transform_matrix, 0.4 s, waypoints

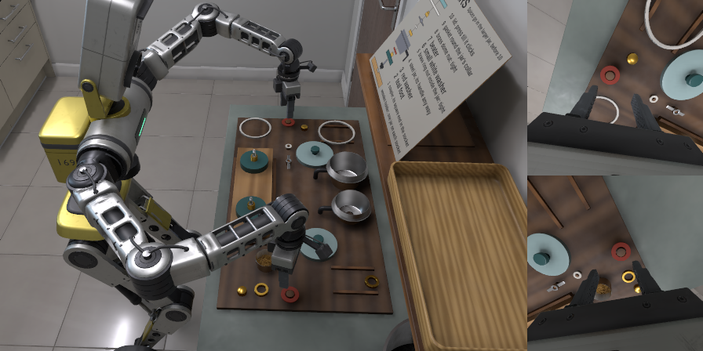R 495 -314 942, 3 0 -100, -28 -96 -1, 60. L 492 320 942, 0 0 -100, 29 -96 0, 60. Base. Camera 453 -953 1880, -2 71 -70, 100 3 1
right matrix: 0.961 -0.276 0.027 0.495 -0.276 -0.961 0.002 -0.314 0.026 -0.009 -1.000 0.942; gripper: 0.060
left matrix: 0.958 0.286 -0.004 0.492 0.286 -0.958 0.000 0.320 -0.004 -0.001 -1.000 0.942; gripper: 0.060
base: 0.000 0.000 0.000

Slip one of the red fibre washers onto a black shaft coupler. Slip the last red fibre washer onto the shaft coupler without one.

right matrix: 0.954 -0.300 0.005 0.503 -0.300 -0.954 -0.001 -0.333 0.005 0.000 -1.000 0.908
left matrix: 0.951 0.310 0.004 0.500 0.310 -0.951 -0.001 0.338 0.004 0.003 -1.000 0.908
